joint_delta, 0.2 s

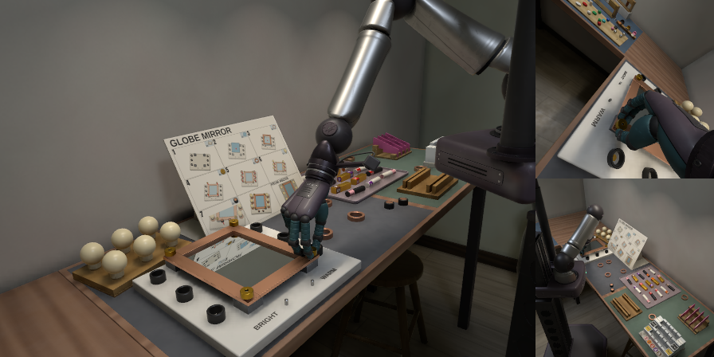R joints -54 55 35 103 22 4 -77, 50 508 63, -1 -1 -100, -56 83 0, 15, tips 15 31 124, 24 62 125, 6 61 125, -10 42 56, -22 42 51. Torso joints 732. Base. Camera -599 739 436, 93 -22 -31, -24 -97 -6

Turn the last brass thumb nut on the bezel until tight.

R442468471551637342583485t502518494i499492497m500495498r500501500l501499500 B500500500
